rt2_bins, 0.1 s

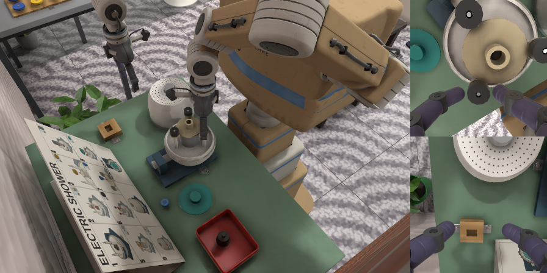R 369 -208 187, 0 0 -100, 1 100 0, 50, tips 0 -34 146, 0 33 147. L 274 36 160, 0 0 -100, -55 -83 0, 29, tips 0 23 146, 0 -23 146. Base. Camera 565 477 831, -33 -49 -80, -83 56 0

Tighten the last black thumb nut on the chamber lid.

0 128 128 128 128 128 128 153 128 128 128 128 128 128 128 128 128 129 128 171 195 128 128 128 128 128 128 128 128 128
